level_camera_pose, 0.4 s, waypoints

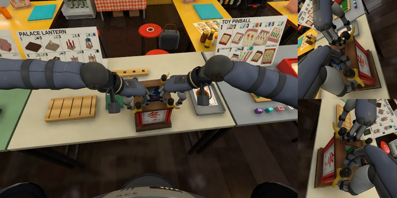R 88 475 309, 1 100 0, -94 1 33, 37, tips 15 21 124, 24 73 126, 6 73 125, -10 40 63, -22 40 57. L -43 475 291, 0 100 0, -91 0 -41, 36, tips 15 -21 124, 24 -73 126, 6 -73 125, -10 -40 63, -22 -40 57. Base. Head 0 56. Camera 693, 0 83 56, 100 0 0
R522619327501600500406501533037t500500500i500500500m500500500r500500500l500500500 L489619323500600500409500459036t500500500i500500500m500500500r500500500l500500500 B500500500 E500500

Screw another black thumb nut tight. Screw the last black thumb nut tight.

R522619327500600500407500464038r500500503l500499502 L489618323500600500458500409036r500500503l500500501
